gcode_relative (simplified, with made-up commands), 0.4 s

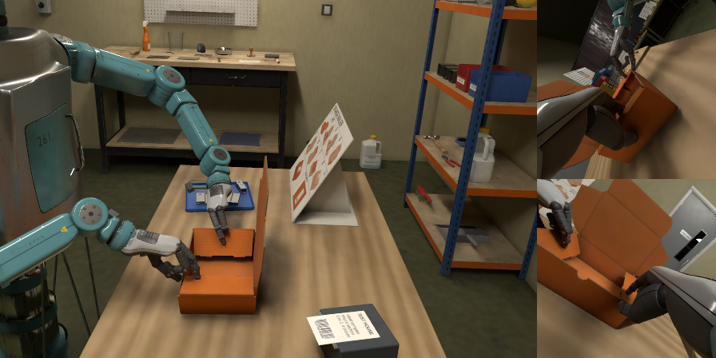R 409 -125 70, 32 10 -94, 95 -3 32, 3, tips 18 48 120, 14 88 126, 6 43 75. L 485 89 49, 28 -34 -90, -2 93 -36, 12, tips 15 -32 124, 16 -73 125, 6 -46 68. Base. Camera 596 -995 657, 0 93 -38, 100 2 4

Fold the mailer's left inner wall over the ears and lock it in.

T1 G91 G1 X0.0 Y0.0 Z0.0 A0.0 B0.0 C0.0 S0.8
T2 G91 G1 X-0.5 Y-1.4 Z-1.1 A8.2 B1.0 C2.6 S0.0
T2 M100 (thumb) 0.5 -2.8 -1.4
T2 M100 (index) 0.5 3.5 -0.9
T2 M100 (middle) 0.0 -0.8 -1.7
